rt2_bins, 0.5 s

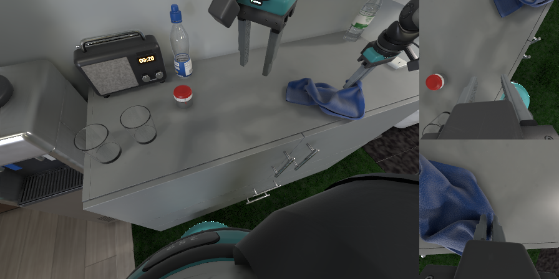R 354 -626 916, 11 -11 -99, -6 -99 11, 7. L 341 -215 1092, 15 -22 -96, -84 -54 -1, 42. Camera 75 -23 1298, 51 -18 -84, -33 -94 0

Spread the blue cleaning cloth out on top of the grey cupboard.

0 128 128 113 127 126 128 236 128 128 128 128 128 128 121
